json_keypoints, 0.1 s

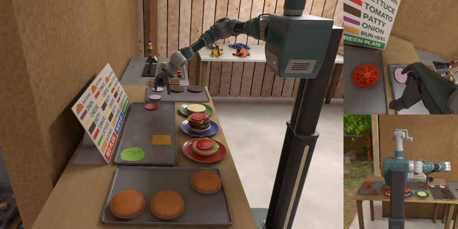R 558 -399 81, -1 1 -100, 78 -62 -2, 57, tips 15 -3 124, 15 96 125, 6 43 74, -10 40 66, -21 39 60. Base. Camera 517 1080 639, -1 -90 -43, -100 0 2
{"arm": {"points": [559.8, -400.0, 200.7, 528.1, -374.8, 81.3, 588.6, -422.9, 80.1], "thumb": [15.4, -2.5, 124.4], "index": [15.3, 96.2, 125.2], "middle": [6.2, 43.3, 74.1], "ring": [-9.9, 40.4, 65.8], "little": [-21.0, 39.4, 59.6]}, "base": [0.0, 0.0, 0.000]}

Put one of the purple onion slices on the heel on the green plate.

{"arm": {"points": [585.2, -443.1, 194.8, 554.9, -418.0, 75.0, 613.8, -468.2, 74.6], "thumb": [15.3, -2.6, 124.4], "index": [15.3, 96.3, 125.2], "middle": [6.3, 43.3, 73.5], "ring": [-9.9, 40.4, 65.6], "little": [-20.7, 39.4, 59.7]}, "base": [0.0, 0.1, 0.000]}
